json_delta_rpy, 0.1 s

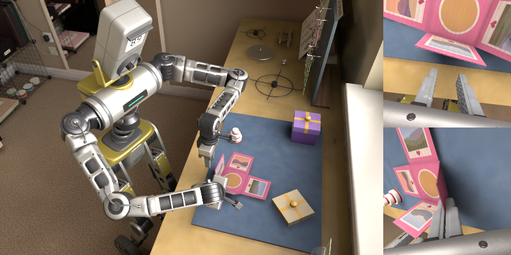R 477 30 68, -19 60 -78, 23 -75 -63, 0. L 369 96 98, 0 0 -100, 30 -95 0, 30. Base. Camera 854 -546 1073, -47 54 -70, 78 63 -5

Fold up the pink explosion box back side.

{"right": {"position": {"x": -0.8, "y": 0.2, "z": 0.7}, "rotation": {"roll": 0.0, "pitch": -0.9, "yaw": -0.1}}, "left": {"position": {"x": 3.6, "y": 1.7, "z": 9.5}}}
